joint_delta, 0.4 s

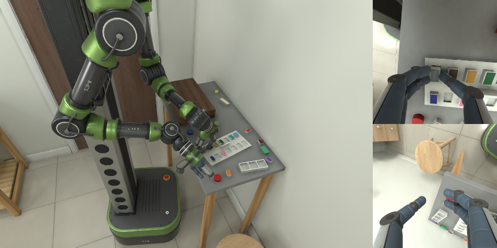R joints -2 -41 122 -66 -44 -83, 332 -308 914, 47 -17 -87, -50 76 -42, 34, tips 0 -26 145, 12 25 146, -12 25 146. L joints -55 4 84 -37 -82 -96, 363 -86 827, -4 -2 -100, 91 42 -5, 15, tips 0 16 145, 12 -16 146, -12 -15 146. Torso joints 738. Base. Camera 192 -831 1700, 7 73 -68, 100 -8 2

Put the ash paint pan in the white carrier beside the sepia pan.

R500500500500500500501t500501500i500500500m500500500 L499501499500500502506t500503500i500498500m500497500 B500500500
